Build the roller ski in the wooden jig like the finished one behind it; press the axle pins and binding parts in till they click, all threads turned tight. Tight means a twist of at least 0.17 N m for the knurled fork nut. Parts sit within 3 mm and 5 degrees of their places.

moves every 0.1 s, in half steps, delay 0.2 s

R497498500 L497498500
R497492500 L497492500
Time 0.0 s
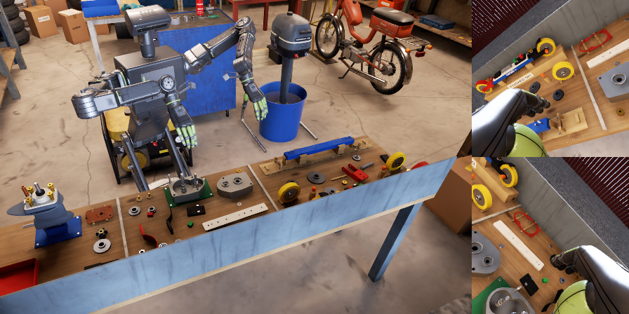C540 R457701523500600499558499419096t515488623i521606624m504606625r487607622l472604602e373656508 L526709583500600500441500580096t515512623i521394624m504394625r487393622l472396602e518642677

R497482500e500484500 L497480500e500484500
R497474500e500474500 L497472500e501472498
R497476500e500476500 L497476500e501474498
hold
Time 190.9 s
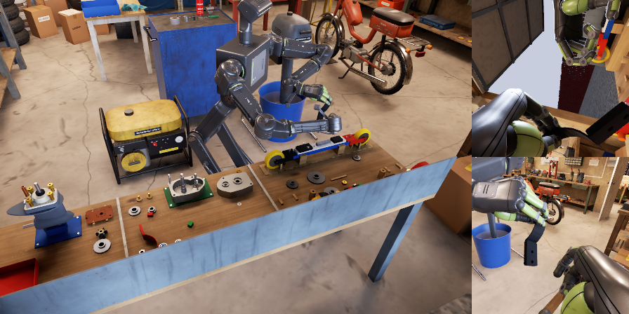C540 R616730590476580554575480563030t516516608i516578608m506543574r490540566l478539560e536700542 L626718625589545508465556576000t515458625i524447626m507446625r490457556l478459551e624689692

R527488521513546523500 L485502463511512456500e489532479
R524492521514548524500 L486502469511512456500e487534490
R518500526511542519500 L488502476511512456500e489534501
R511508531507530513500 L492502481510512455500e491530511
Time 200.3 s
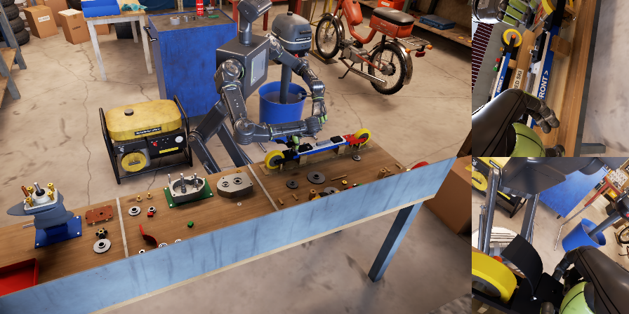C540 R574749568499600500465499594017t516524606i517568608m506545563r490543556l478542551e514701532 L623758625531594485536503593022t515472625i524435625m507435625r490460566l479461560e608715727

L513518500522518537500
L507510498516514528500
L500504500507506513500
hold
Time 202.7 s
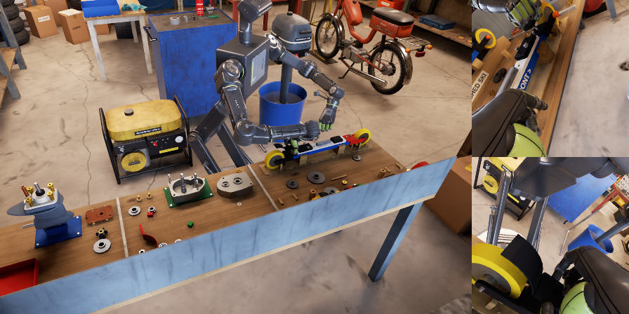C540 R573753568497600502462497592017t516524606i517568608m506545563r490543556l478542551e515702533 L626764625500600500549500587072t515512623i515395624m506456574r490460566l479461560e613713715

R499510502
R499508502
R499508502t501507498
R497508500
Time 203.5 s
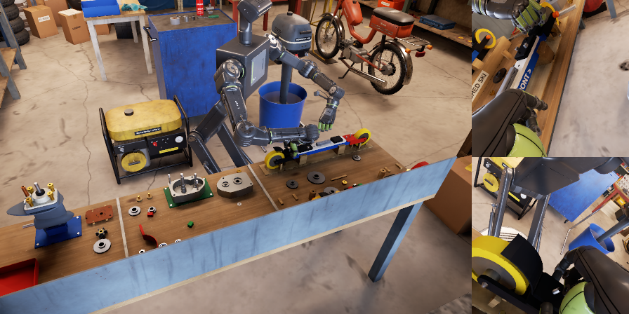C540 R573758568497600502462497593017t517524607i517567608m506545563r490543556l478542551e515704534 L626764625500600500549500587072t515512623i515395624m506456574r490460566l479461560e613713715

R499498502
hold
hold
hold
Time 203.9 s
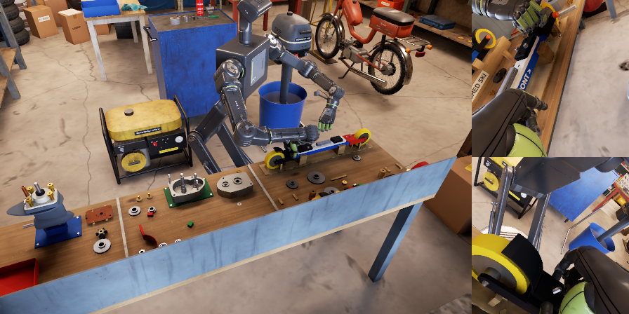C540 R573758568497600502462497593017t517524607i517568608m506545563r490543556l478542551e515704534 L626764625500600500549500587072t515512623i515395624m506456574r490460566l479461560e613713715

hold
hold
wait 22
Rt499506498i501491496 L499464502t500489501i500505501
R497498500t500502499i501497499 L499428502t500484500i499512501
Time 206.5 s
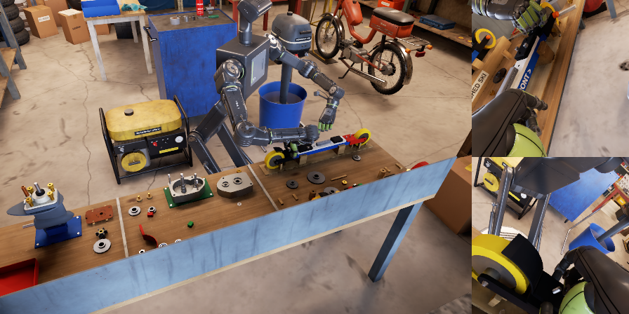C540 R573758568497600502462497592017t517524607i517568608m506545563r490543556l478542551e515704534 L626764625500600500549500587072t515512623i515395624m506456574r490460566l479461560e613713715

Rt500499500i500501500 L499406502t500485498i500512501
R499494502t500496500i500503500 L497400500t500488493i500509500
R502480501t499494501i499504500 L499408502t500487485i500509490
R506464499500504500500t497491501i499509499m500499505r500498504l500498504 L499428502t501489485i500511485
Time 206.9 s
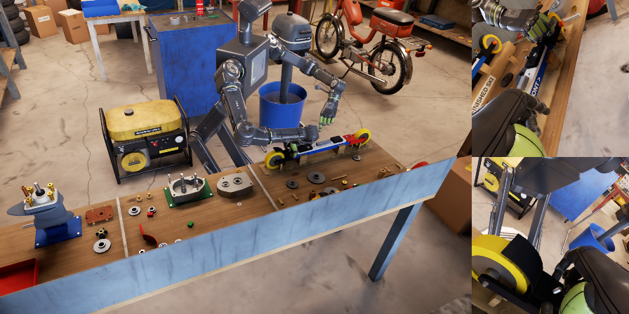C540 R573758568497600502462497592018t517524607i517569608m506545563r490543556l478542551e515704534 L626749625500600500548500588049t515496623i515408626m506456574r490460566l479461560e616707715

R521460496500526500500t499495500i499507499m500500506l500499503 L498460503t501489489i501511483
R537464491497550500500t500498499i500504499m500500506r500498507l501498506 Lt501492495i501510489
R554472486497564500500m500500506l500500503 Lt500496498i500503499
R562480485498568499500m500499505r500500502l500500503 L497498500t500496499m500500499r500500499l500500499
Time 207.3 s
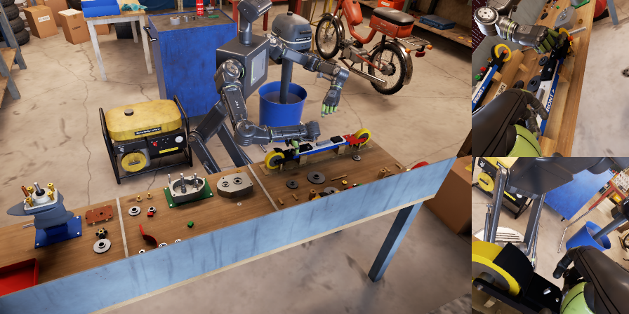C540 R577751567497600502475497597030t515516607i516577607m506544568r490541559l478540554e515702533 L626736626500600500548500588028t516482607i516421610m506456574r490460566l479461560e618704715

R565484484498570499500m500499504r500500502l500500502 Lt500498500i500505499m500501500r499500500l500501500
R568486484498570499500r500500502e502492497 Li500501497l500501500
R568488484498570499500 Lt500501500i499496500l500500501
R568490484497570500500r500500502l500500501 L499498502t500496499i500501498m500500499r500499499l500499499
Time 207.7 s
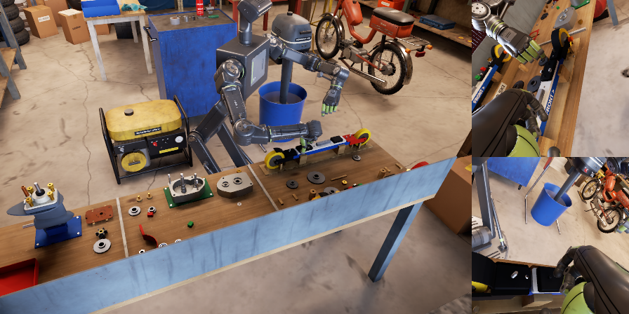C540 R590747564498600502525498597029t516517607i516577607m506544574r490541563l478540557e515701532 L626736625500600500548500588021t516478606i516426609m506457574r490460566l479461559e618704715

R569490485496570499500 Lt501499500i501504500m500499500r501500500l500499500
R568492487497570498500r500499501 Lt501500500i501506498m500499499
R563500488497570498500l501499501 Lt500501501i500503500m500500501r500500501
R553510488497568500500 Lt500498500i500502499m500500499r500500499
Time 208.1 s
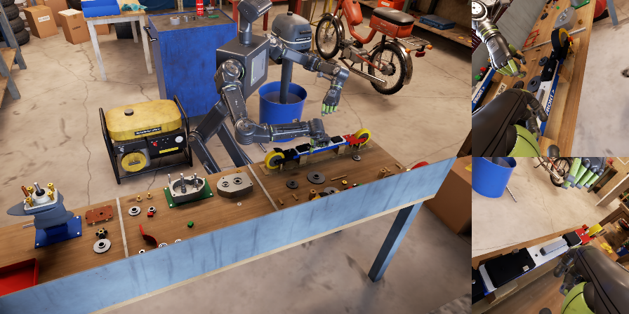C540 R606745560499600501571500571029t516517607i516577607m506544574r490541565l478540559e517700533 L626736625500600500548500588018t517476606i517428607m506457574r490460566l478461559e618704715

R533524493497560500500 Lt500501500i500500501m500500501r499500500
R514532498497548498500 Lt500498499i500504499m500500499r500500499l501500499
R503524502497528498500 Lt500501500i500500501m500500501r500500501l501500500
hold
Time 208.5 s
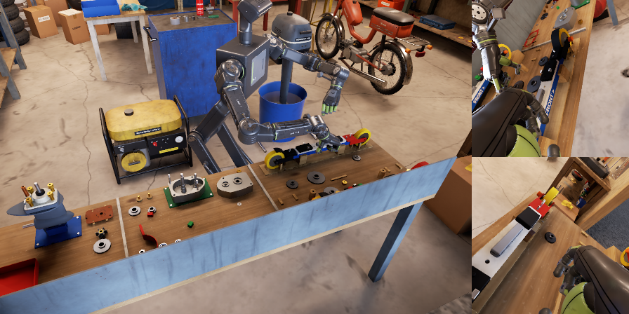C540 R615749557499600501595500531029t516517607i516577607m506544574r490540566l479539560e519702534 L626736625500600500548500588018t517476606i517430607m506456574r490460566l478461560e618704715

hold
Li500499500
R498498503500500500500
hold
R497498500t500500501i499500502
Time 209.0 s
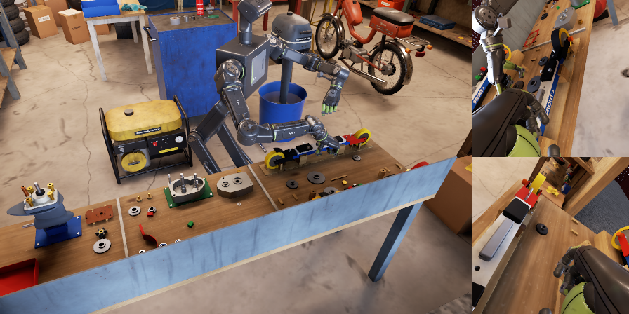C540 R616751557500600500597500523029t516517607i516577607m506544574r490540566l479539560e519703534 L626736626500600500548500588018t517476606i517430608m506456575r490460566l479461560e618704715

Rt501496508i498506510
Rt502487515i498517516
Rt499477515i500523514
Rt499476509
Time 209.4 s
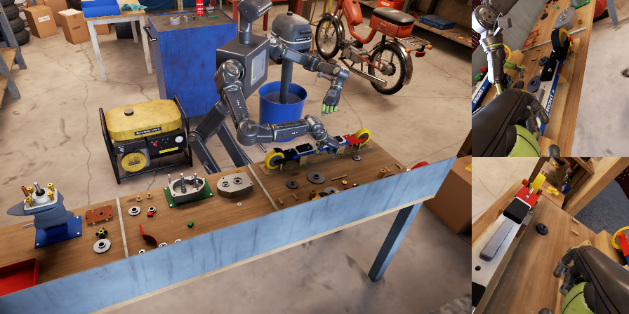C540 R616751557500600500597500523032t517515611i515581614m506544574r490540566l479539560e518703534 L626736625500600500548500588018t517476606i517430608m506456575r490460566l479461560e618704715

Rt499484503i501511501
Rt499493499
Rt499497499
hold
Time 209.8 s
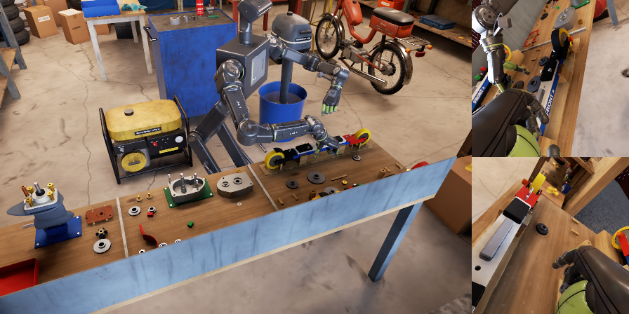C540 R616751557500600500597500523069t516490624i515604624m506544574r490540566l479539560e518703534 L626736625500600500548500588018t517476606i517430608m506456575r490460566l479461560e618704715

B500498497
B498492489
B496482477
B493473465
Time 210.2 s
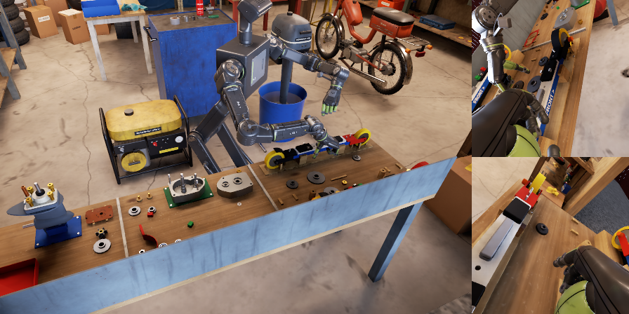C540 R615751557500600500597500522072t515487623i515605624m506544574r490540566l479539560e516703533 L625736625500600500549500587018t517476606i517430608m506456575r490460566l479461560e618704713

B491464454
B488457444
B487451437
B485447430
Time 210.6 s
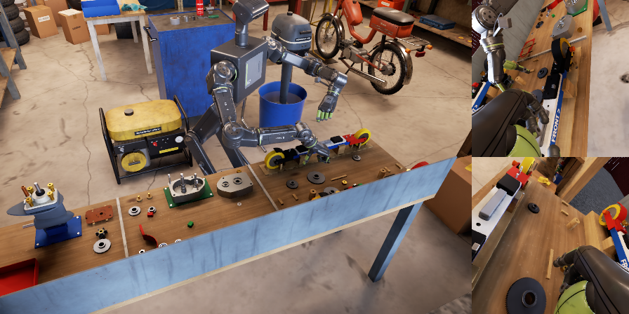C540 R594751536500600500599500511072t515487623i515605624m506544574r490540566l479539560e489703523 L612736602500600500559500581018t517476606i517430608m506456575r490460566l479461560e614704687

B484444426
B483442423
B483441422
B483442423
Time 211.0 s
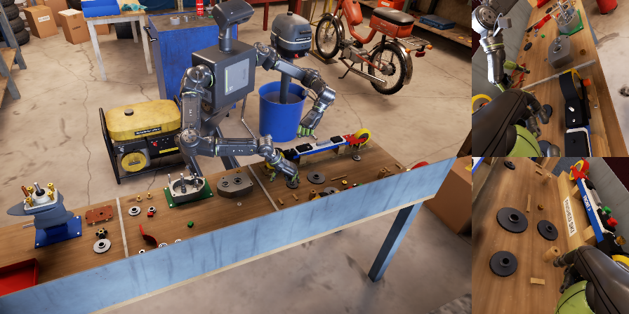C540 R549751505500600500599500490072t515487623i515605624m506544574r490540566l479539560e442703514 L580736566500600500574500567018t517476606i517430608m506456575r490460566l479461560e600704648

B484445427
B486449434
B487455441
B489461449
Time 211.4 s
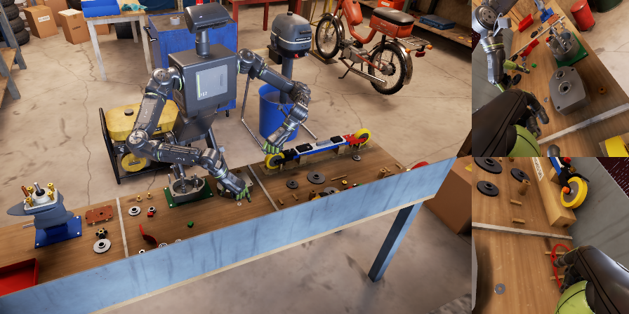C540 R494751483501600500595499468072t515487623i515605624m506544574r490540566l479539560e394703516 L539736535500600500588500548018t517476606i517430608m506456575r490460566l479461560e578704611

B492469459
B495478470
B497487483
hold
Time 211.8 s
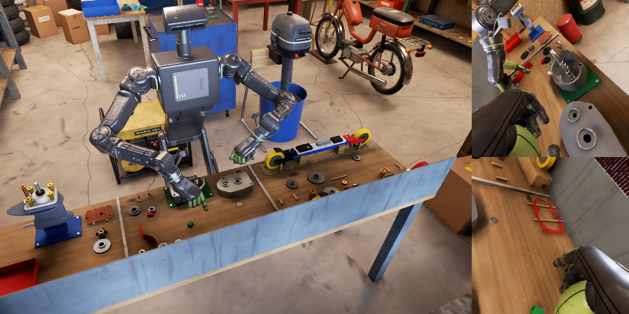C540 R458751476501600500589499454072t515487623i515605624m506544574r490540566l479539560e368703522 L509736521500600500594500535018t517476606i517430608m506456575r490460566l479461560e562704593

hold
hold
hold
hold
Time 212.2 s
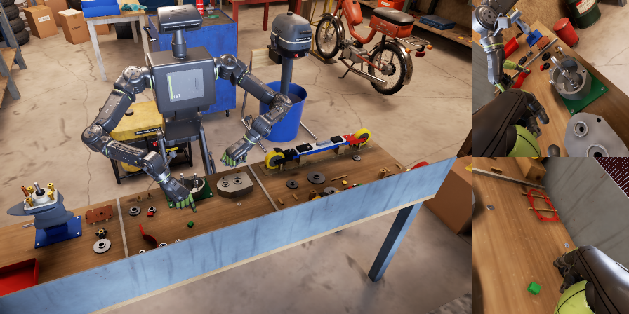C540 R454751475500600500588500453072t515487623i515605624m506544574r490540566l479539560e366703522 L507736520500600500594500534018t517476606i517430608m506456575r490460566l479461560e560704592

hold
hold
hold
hold
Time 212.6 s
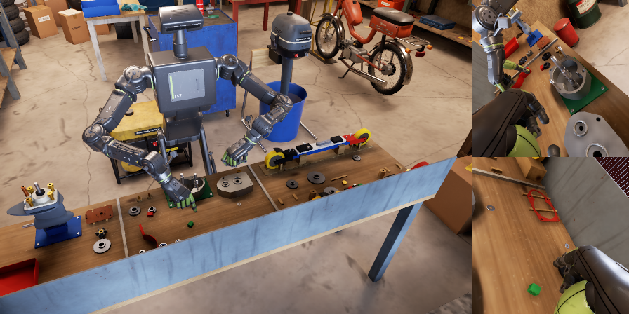C540 R453751475500600500588500453072t515487623i515605624m506544574r490540566l479539560e365703522 L506736520500600500594500533018t517476606i517430608m506456575r490460566l479461560e560704591

R514506495499498502500t500514502i500493502 L509520485
R524518488497496500500t500518502i500489502 L520544467
R521528489i500489501 L527562455500498500500
R508532496t500511500i500488500 L530568448
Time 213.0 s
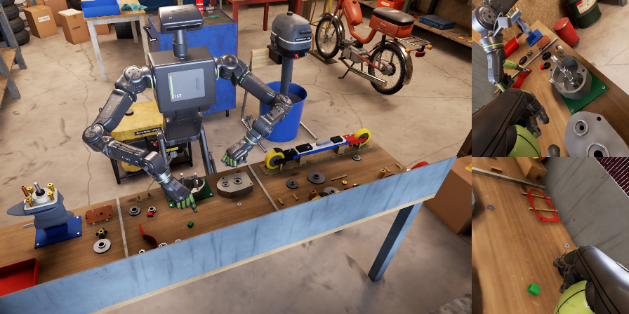C540 R455752474500600500589500454064t515494624i515602625m506544574r490540566l479539560e368704521 L507739517500600500594500533018t517476606i517430608m506456575r490460566l479461560e558705590

R499520502500500500500t500511500i500490500 L529572449500498497500
R498506503t500513500i500489500 L526572457
Rt500512500i500489500 L516564472
Rt500510500i500490500 L508554486
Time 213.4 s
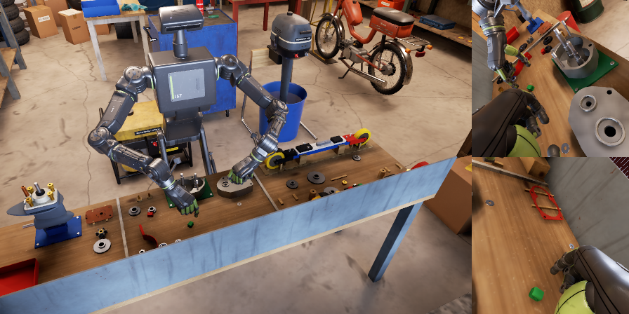C540 R457758473500600499589500454040t515510625i515587626m506544574r490540566l479539560e370706522 L514755506501600501594499535018t517476606i517430608m506456575r490460566l479461560e551709584

Rt500507500i500488500 L504530495
Rt500502499i500495499
Rt500502500i500495500
Rt500504499i500495499
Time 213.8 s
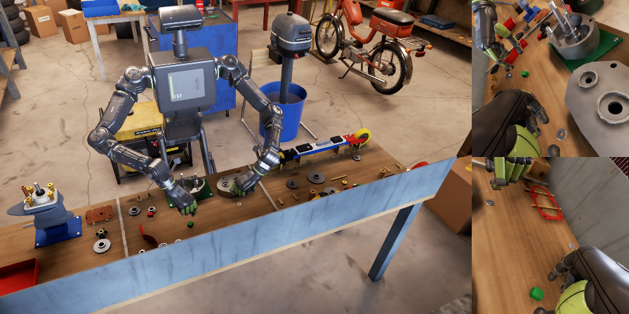C540 R457758473500600499589500454021t515522625i515574626m506544574r490540566l479539560e370706522 L516764503501600501594499534018t517476606i517430608m506456575r490460566l479461560e548711582

Rt500499500i499500500 L500498503
Rt500504499i500496499 L494510498
Rt500499500i500500501 L486528489
Rt500505499i501495499 L481542485
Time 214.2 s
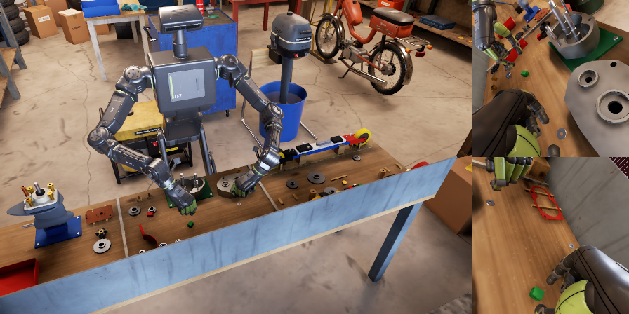C540 R457758473500600499589500454018t515524624i515570625m506544574r490540566l479539560e370706522 L516764503501600500594499535018t517476606i517430608m506456575r490460566l479461560e548712582

Rt500511498i501490498m500500497r500500497l500500498 L483546487
Rt500499501i500501500m500500501r499500500l500501500 L489542491
Rt500496501i499504501m500500501r500500501l500500501 L497532498
Rl500500501 L500518503
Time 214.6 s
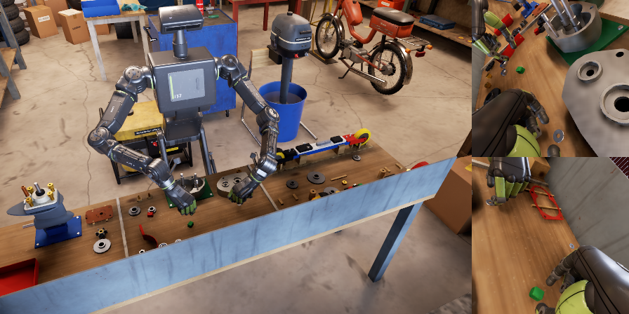C540 R457758473500600499589500454008t515530623i516564624m506543572r490540565l479539559e370706522 L512774500501600501594499534018t517476606i517430608m506456575r490460566l479461560e542715578

hold
hold
L500498503500498500500
hold
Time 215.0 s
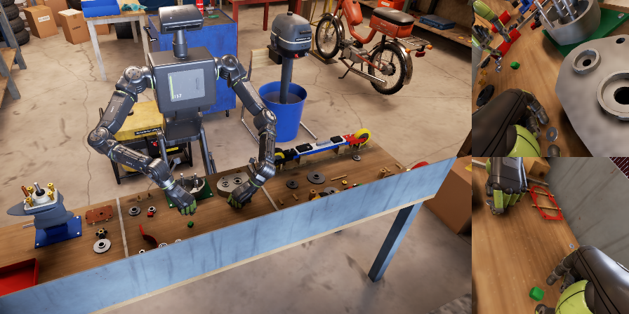C540 R457758473500600499589500454017t515524624i515569625m506543574r490540566l479539560e370706522 L512777500501600500594499534018t517476606i517430608m506456575r490460566l479461560e541716578

hold
L499500502
Lt500498500i500502500
L500500503t500495500i500505500
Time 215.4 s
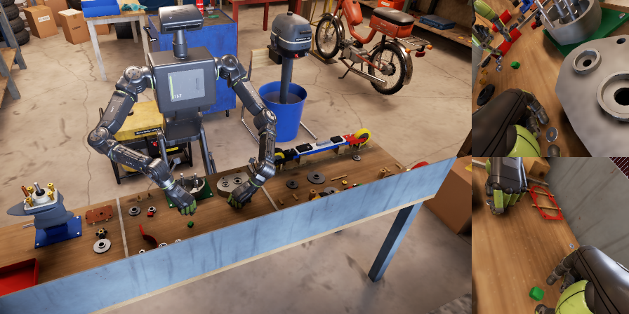C540 R457758473500600499589500454017t515524624i515569625m506544574r490540566l479539559e370706522 L512778500501600500594499535018t517476606i517430607m506456575r490460566l479461560e541716578

L502500501
Lt501497500i501505500
Lt501498500i501504500
Li500504501
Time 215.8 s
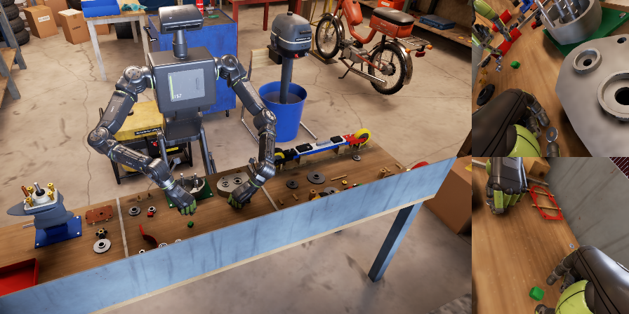C540 R457758473500600499589500454017t515524624i515569625m506544574r490540566l479539559e370706522 L512778499501600501594499535011t517472606i517434607m506456575r490460566l479461560e541716578

Lt500503501i500504501
Li500504501
Lt499504500i500505500
Li501505500
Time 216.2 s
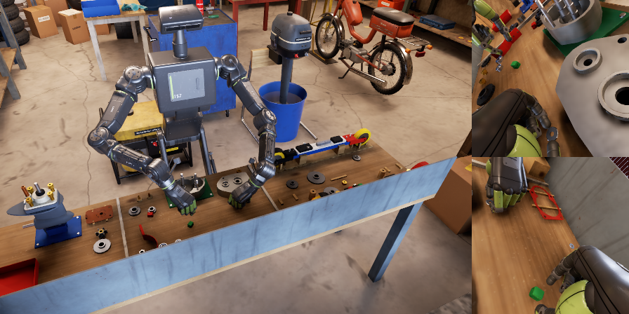C540 R457758473500600499589499454017t515524624i515569625m506544574r490540566l479539559e370706522 L512778499501600500594499535010t517473607i518439608m506456575r490460566l479461560e541716578

Li501505500
Li500505500
Li500504500
Li500504500
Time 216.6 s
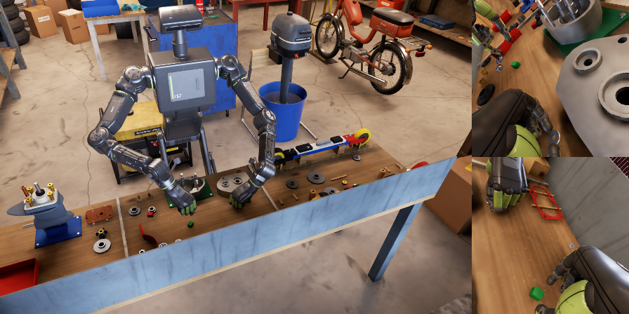C540 R457758473500600499589500454017t515524624i515569625m506544574r490540566l479539559e370706522 L512778499501600500594499535009t517475606i519444607m506456575r490460566l479461560e541716578

Lt500497499i500501499m500500499r500500499
Lt501495499i501502498m500500497r500500497l500500497
hold
Lm500500497r500500497
Lt500498499m500500497r500500497l500500498
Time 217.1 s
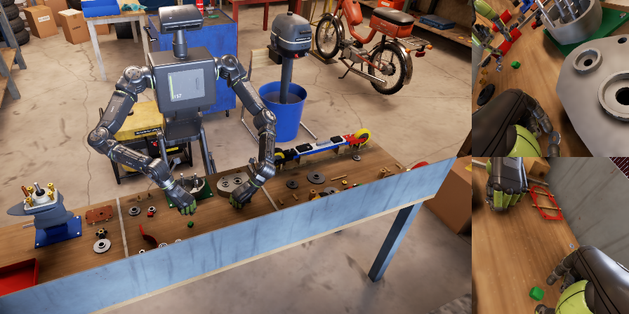C540 R457758473500600499589500454017t515524624i515569625m506544574r490540566l479539559e370706522 L512777499501600500594499535008t517474607i519444608m506456573r490460565l479460558e541716578

L498500503i500505498m500500497r500500497l500500498
hold
Lm500500497r500500497l500499498
hold
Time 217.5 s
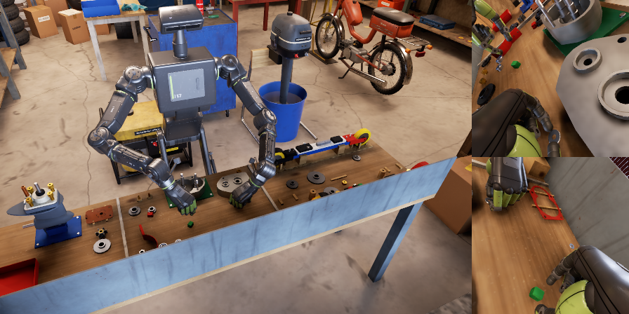C540 R457758473500600499589500454017t515524624i515569625m506544574r490540566l479539559e370706522 L512777499501600500594499535008t518473607i519443608m506456569r490460561l479460555e541716578

hold
R500482500 L499486504t499499498m500499498r500499499l500499498
R500472500 L499470504
R500488503 L505446506500490500500
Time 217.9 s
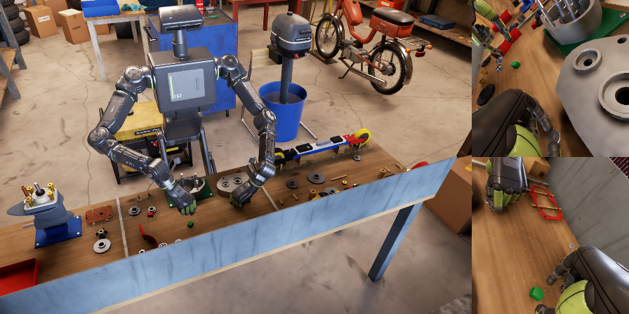C540 R457757473500600499589500454017t515524624i515569625m506544574r490540566l479539559e370705522 L512777499501600501594499535008t518473607i518443608m506456567r490460559l478459554e541715578

R499516504 L513430515500480500500i501505497m500500499r499499499
R500518503 L530428536500468500500
R502506501 L547436557500460500500t499500500i501504498m500500501r500499500l501501501
L562446570500456500500i501503498r500499501l501501502
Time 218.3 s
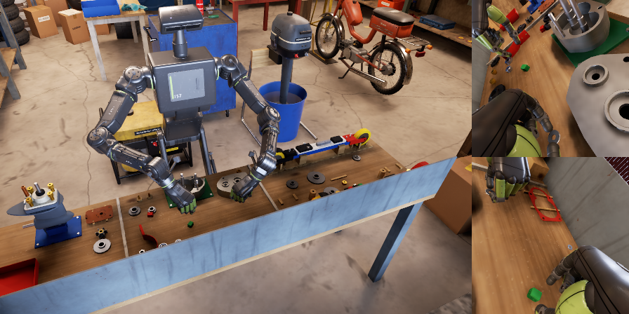C540 R457757473500600499589500454017t515524624i515569625m506544574r490540566l479539559e370706522 L514766502501600500590499545009t517473606i518443608m506455565r490459558l478459552e550713585

L565456576499456502500m500501502r500500502
L567462577499456502500t500499499i500503498
L567462577502456501500t500497499i500504499m500500501
L565462576502456501500i501505498r500500499e543450599
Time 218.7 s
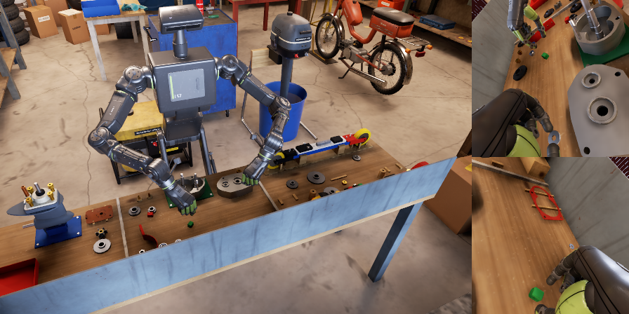C540 R457757473500600499589500454017t515524624i515569625m506543574r490540566l479539559e370706522 L527755517501600500570499571009t516474607i519444608m506456566r490458559l479460554e564709608

L565464576502456501500t500496498m500499499r500499499l500500499
L565464576502456501500m500500498r500499498
L564464577501454498500m500500498l500499499
L565464576501456498500l500499499
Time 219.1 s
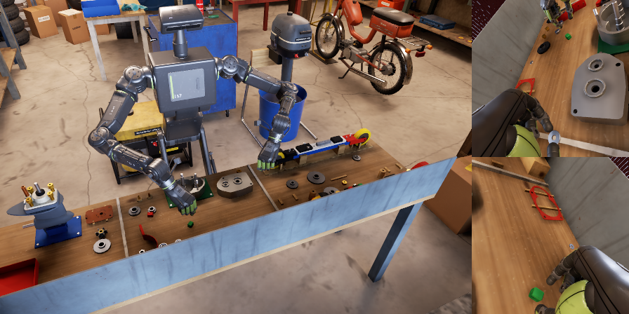C540 R457757473500600499589500454017t515524624i515569625m506544574r490540566l479539559e370706522 L542747533501600500543500590008t517473607i519443609m506456566r490458559l479460554e572696630

L565462576500456500500
L565462576502456501500
L565464576502456501500
L567472577500454500500
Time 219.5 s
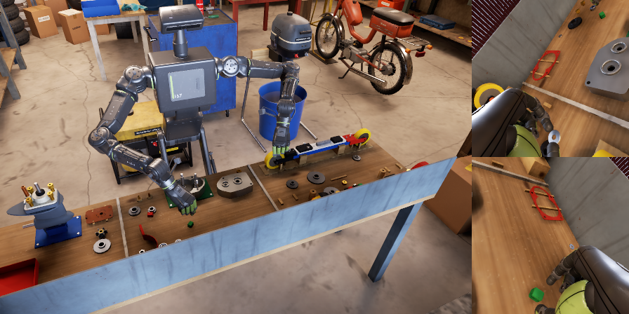C540 R458757473500600499589500454017t515524624i515569625m506543574r490540566l479539559e370706522 L557740549501600500510500599008t517473607i519443609m506456565r490458558l478459552e573675649

L564484574500454500500
L550522559500458500500
L533560538500462500500
L518572519503476500500
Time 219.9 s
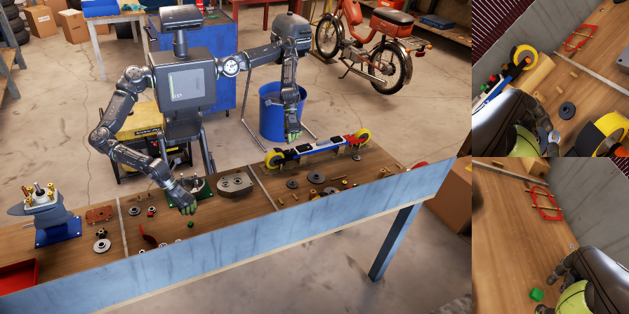C540 R457757473500600499589500454017t515524624i515569625m506544574r490540566l479539559e371706522 L571736565501600500477500597008t517473607i519443609m506456565r490458558l478459552e568655658

L504560505
L498536503500498500500
hold
hold
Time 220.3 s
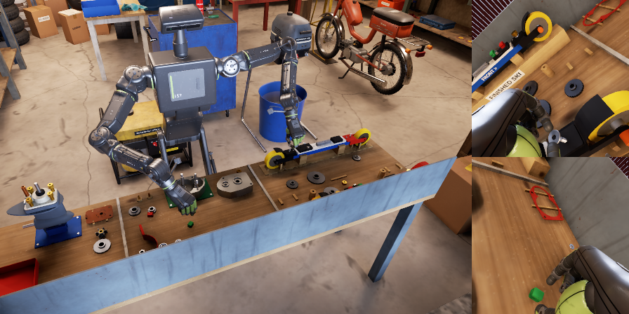C540 R458758473500600499589500454017t515524624i515569625m506544574r490540566l479539559e371706522 L575750569500600501463499593008t517473607i519443609m506456565r490458558l478459552e570661656

R496498502
hold
hold
L498498499
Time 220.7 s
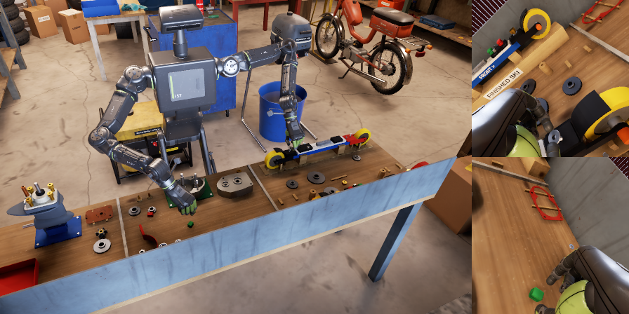C540 R457757473500600499589500454017t515524624i515569625m506544574r490540566l479539559e370706522 L575750569500600501463500593008t517473607i519443609m506456565r490458558l478459552e570661656

hold
hold
hold
L497498500501500496500
L500498497502500491500
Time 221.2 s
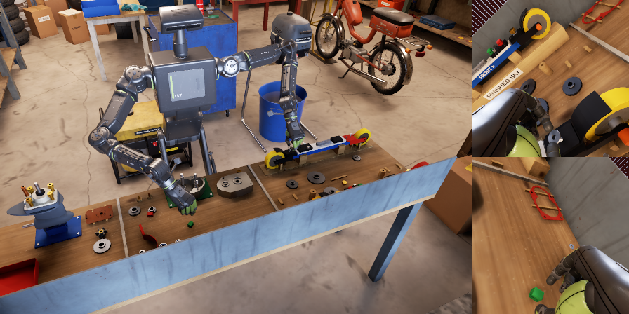C540 R457757473500600499589500454017t515524624i515569625m506544574r490540566l479539559e370706522 L575750569500600501463499593008t517473607i519443609m506456565r490458558l478459552e570662656

L501500498502500491500
L500500500
L499504502t501498498
L497506500
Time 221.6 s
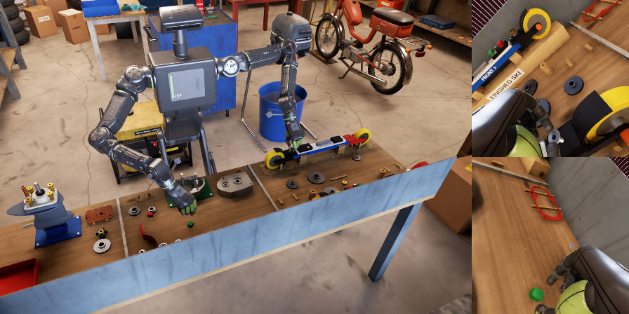C540 R457757473500600499589500454017t515524624i515569625m506544574r490540566l479539559e370706522 L575751568505600502463500593008t517473607i519443609m506456565r490458558l478459552e570663656

L497508500
L499508502
L499508502
L497508500
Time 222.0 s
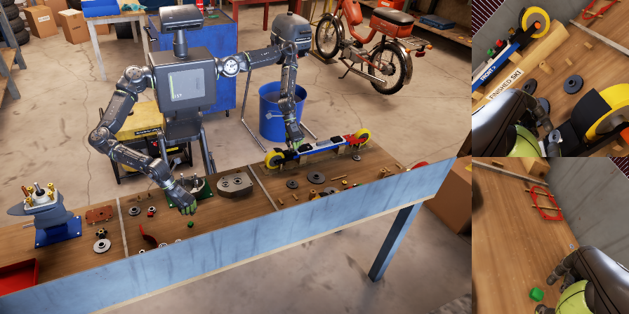C540 R457757473500600499589500454017t515524624i515569625m506544574r490540566l479539559e370706522 L575752568505600502463500593008t518473607i519443609m506456565r490458558l478459552e571664655

L496508502
L496508502
hold
L499500502
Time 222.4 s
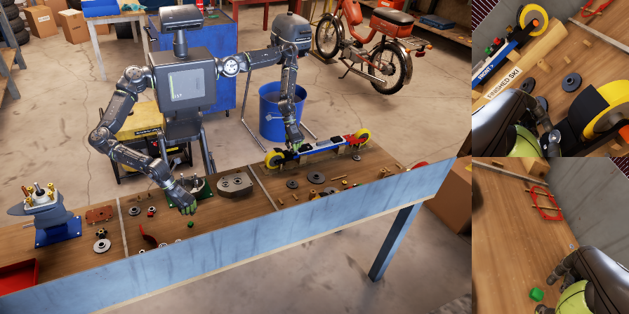C540 R457757473500600499589500454017t515524624i515569625m506544574r490540566l479539559e370706522 L575755568505600502463500593008t518473607i519443609m506456565r490458558l478459552e571666654

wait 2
L497498500
Lt499499499i500503498
L499496502t501500500i500501500
L499494502t500502500i500498500
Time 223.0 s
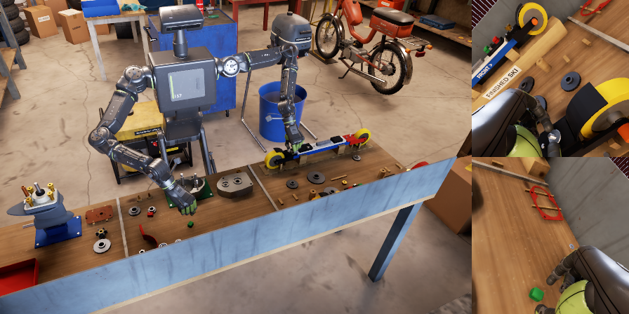C540 R457757473500600499589500454017t515524624i515569625m506544574r490540566l479539559e370706522 L575756568505600502463500593008t518473607i519443609m506456565r490458558l478459552e571666654

Lt500505501i500495500
L497486500t499507500i499487500m500500502r500500502l500500501
L496470499t499502499i499489499m500501505r500500503l501502503
L486460482500504500500t499498499m500500506r500500504l500501503
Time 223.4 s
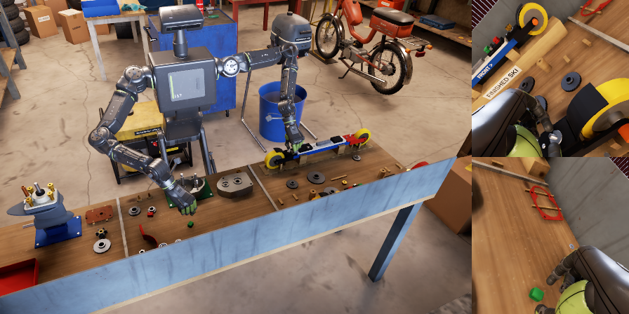C540 R457757473500600499589500454017t515524624i515569625m506544574r490540566l479539559e370706522 L575755568505600502463500593013t518476607i519440609m506456565r490458558l478459552e571665655

L474464452500512500500i499498499m500500506r500500504l501503504
L465476428500518500500t500497500i499500500m500500505r500500502
L462488412500522503500r500500502l501501503
L458496404500522503500r500500502
